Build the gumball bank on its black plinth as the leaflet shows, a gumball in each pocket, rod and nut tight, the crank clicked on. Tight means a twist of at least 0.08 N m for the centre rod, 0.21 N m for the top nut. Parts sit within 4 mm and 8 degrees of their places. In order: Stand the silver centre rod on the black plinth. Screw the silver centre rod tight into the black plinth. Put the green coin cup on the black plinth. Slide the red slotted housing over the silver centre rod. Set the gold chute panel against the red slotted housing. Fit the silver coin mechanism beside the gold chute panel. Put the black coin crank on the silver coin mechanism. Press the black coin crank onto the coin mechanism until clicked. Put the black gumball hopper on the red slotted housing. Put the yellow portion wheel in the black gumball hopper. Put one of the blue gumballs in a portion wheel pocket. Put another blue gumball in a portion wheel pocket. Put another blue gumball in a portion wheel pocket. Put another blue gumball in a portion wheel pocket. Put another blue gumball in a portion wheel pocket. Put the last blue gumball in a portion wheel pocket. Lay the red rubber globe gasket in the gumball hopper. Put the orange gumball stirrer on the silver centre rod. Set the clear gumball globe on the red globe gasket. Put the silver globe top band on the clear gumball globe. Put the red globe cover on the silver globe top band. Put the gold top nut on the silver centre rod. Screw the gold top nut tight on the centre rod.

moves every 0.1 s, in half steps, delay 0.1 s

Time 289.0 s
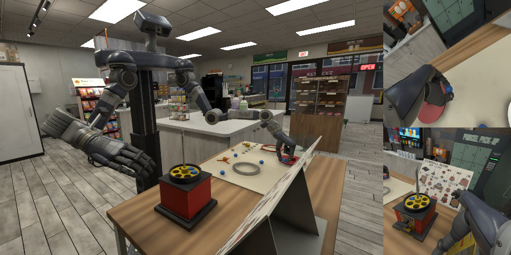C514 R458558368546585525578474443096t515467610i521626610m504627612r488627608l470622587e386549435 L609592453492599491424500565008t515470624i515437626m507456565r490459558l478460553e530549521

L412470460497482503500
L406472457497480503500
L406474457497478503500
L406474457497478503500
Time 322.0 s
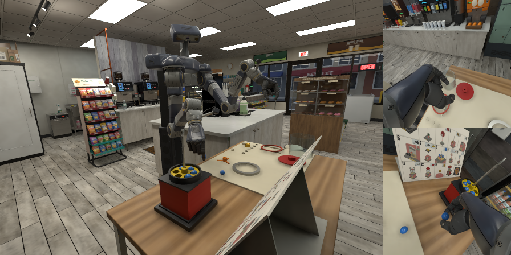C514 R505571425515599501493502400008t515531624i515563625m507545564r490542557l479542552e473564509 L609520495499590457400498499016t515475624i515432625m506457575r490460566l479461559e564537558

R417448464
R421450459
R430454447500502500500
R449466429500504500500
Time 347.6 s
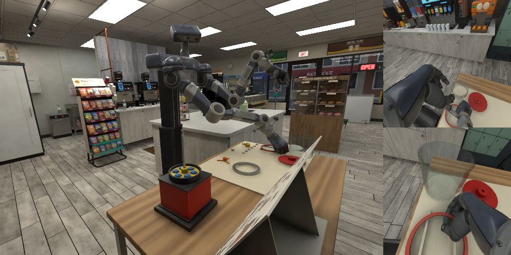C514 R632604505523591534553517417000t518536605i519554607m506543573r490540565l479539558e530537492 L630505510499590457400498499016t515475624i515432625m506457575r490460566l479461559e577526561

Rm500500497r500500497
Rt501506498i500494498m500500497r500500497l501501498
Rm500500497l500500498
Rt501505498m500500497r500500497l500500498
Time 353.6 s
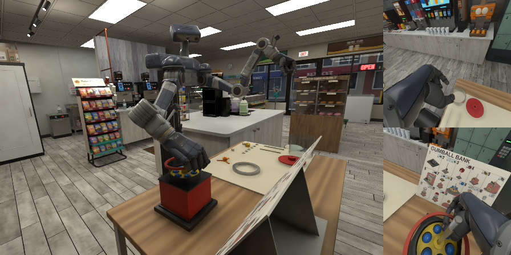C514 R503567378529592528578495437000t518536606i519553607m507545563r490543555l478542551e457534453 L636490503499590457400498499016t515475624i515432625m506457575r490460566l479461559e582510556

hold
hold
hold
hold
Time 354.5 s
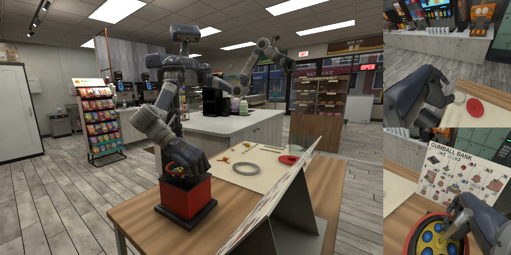C514 R504568378528592528578495437000t518536606i519553607m507545563r490543555l478542551e457535454 L636490504499590457400498499016t515475624i515432625m506457575r490460566l479461559e582510556

R497494501496498494500
R496492501493498489500
R496500501494500492500
R499508502
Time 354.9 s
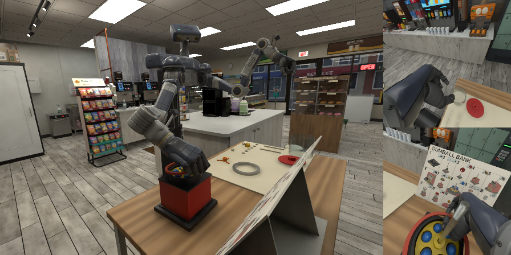C514 R503568377533591525578489438000t518536606i519553607m507545563r490543555l478542551e457536455 L636490504499590457400498499016t515475624i515432625m506457575r490460566l479461559e582510556

R501514504
R501514504
R501508503
R502502501
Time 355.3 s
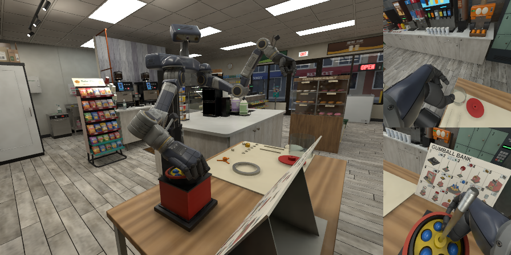C514 R503570377533591524578488438000t519536606i519553607m507545563r490543556l478542551e458536455 L636490504499590457400498499016t515475624i515432625m506457575r490460566l479461559e582510556

R503500499t501506498i501495498
R504500499t500507497i501494497
Rt501509496i502493496
Rt501510496i502491495
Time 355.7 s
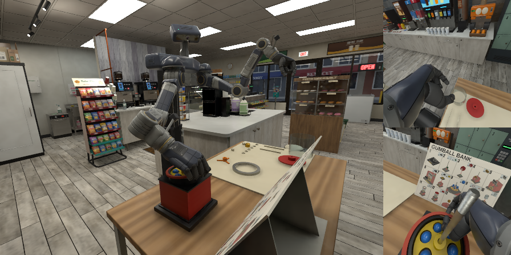C514 R504570377533591525578488438000t519536605i520553607m507545563r490543555l478542551e458536454 L636490504499590457400498499016t515475624i515432625m506457575r490460566l479461559e582510556

R499500502t501511495i501490494
Rt501512495i501489493
Rt501509496i501492495
Rt500503499i499497498
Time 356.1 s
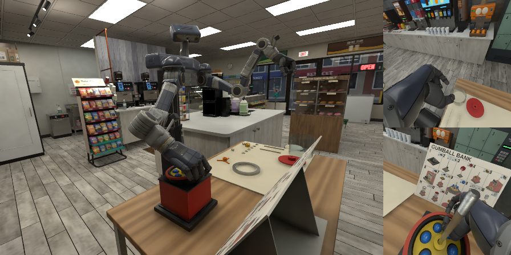C514 R504570377533591525578488438000t519537606i520553607m507545563r490543555l478542551e458536454 L636490504499590457400498499016t515475624i515432625m506457575r490460566l479461559e582510556

Rt500499500i500501500
Rt500498500i499502500
Rt500496501i500503500
Rt500495501i500504500
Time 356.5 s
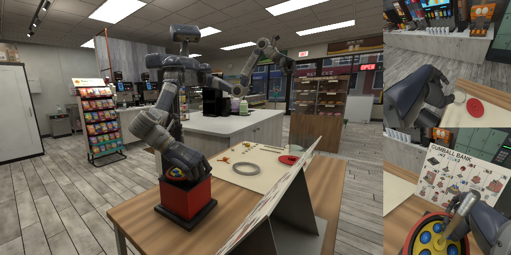C514 R504570377533591525578488438000t519535605i520555608m507545563r490543555l478542551e458536454 L636490504499590457400498499016t515475624i515432625m506457575r490460566l479461559e582510556

Rt499492502i498509500m500499505r500498504l500499504
Rt498491503i498507500m500498507r500499503l500499503
Rt498492502m500498507r500498506l501498506
Rt498496501m500500506l500499503
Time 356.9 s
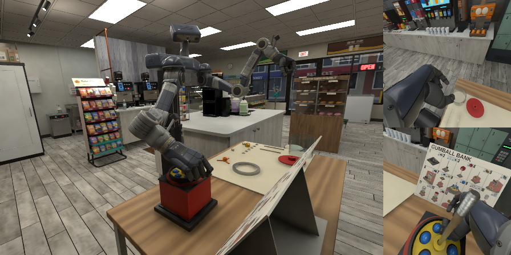C514 R504571377533591525578489438012t517526607i518563608m507543569r490541560l478540555e458536454 L636490504499590457400498499016t515475624i515432625m506457575r490460566l479461559e582510556

R497494501t500502499m500500504l500500503
R494482500t500503499m500500503r500500502l500500502
R489468496t501504499r500500502e489484490
R485460495r500500502
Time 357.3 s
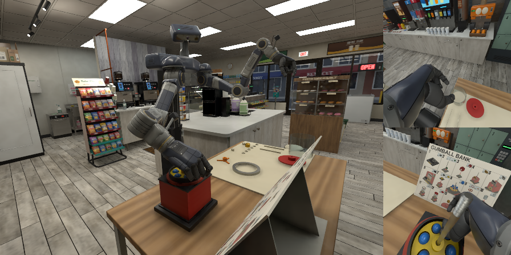C514 R503567376533591524578489438010t517529606i518564608m507543574r490540564l478540558e457534453 L636490504499590457400498499016t515475624i515432625m506457575r490460566l479461559e582510556

R487462495t500502500r500500502l501500501
R492476497r500500502
hold
hold
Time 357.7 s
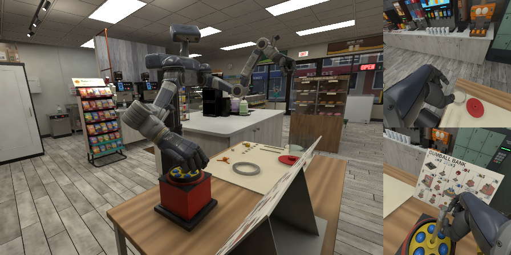C514 R501563375533591525578489438008t517531606i518564608m507543574r490540566l479539559e456532452 L636490504499590457400498499016t515475624i515432625m506457575r490460566l479461559e582510556

hold
B500498497
B500493489
B499486477
B498479465
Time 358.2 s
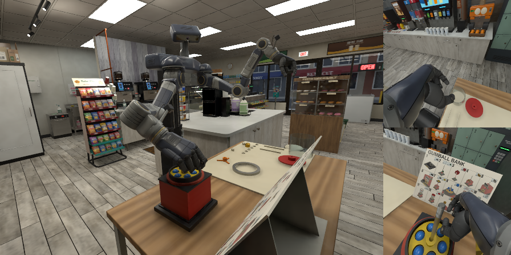C514 R496562373533591524576489436008t517531606i518564608m507543574r490540566l479539559e450532450 L634490499498590457400498501016t515475624i515432625m506457575r490460566l479461559e580510550

B497472454
B496466445
B495462437
B494459431
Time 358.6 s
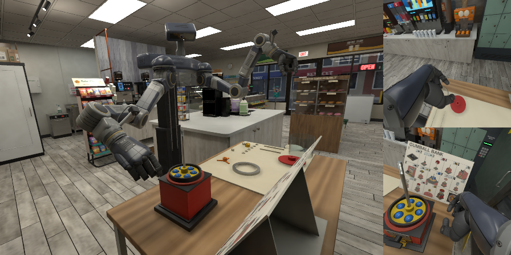C514 R459563362537591518566489425008t517531606i518564608m507543574r490540566l479539559e423532446 L614490466491590458401498516016t515475624i515432625m506457575r490460566l479461559e567510523

B494456427
B494455425
B494455425
B494457428
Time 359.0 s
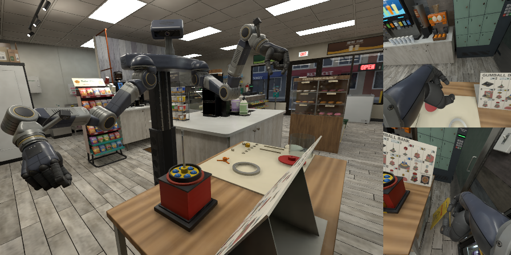C514 R401563358540591510547489413008t517531606i518564608m507543574r490540566l479539559e384532447 L575490424482590461408498538016t515475624i515432625m506457575r490460566l479461559e542510489

B495459432
B495463438
B496467446
B497473456
